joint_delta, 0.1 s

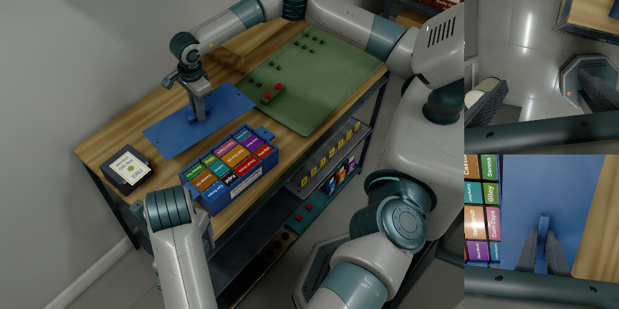R joints 100 14 -101 76 -79 84 -5, 686 -33 144, 1 0 -100, 91 -42 1, 15. L joints 117 82 -89 126 -70 110 -127, 391 449 271, 0 0 -100, 9 -100 0, 128. Torso joints 651. Base. Camera 116 669 1087, 34 -51 -79, -88 -47 -8

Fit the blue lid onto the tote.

R510496506616500488597485 B500500500
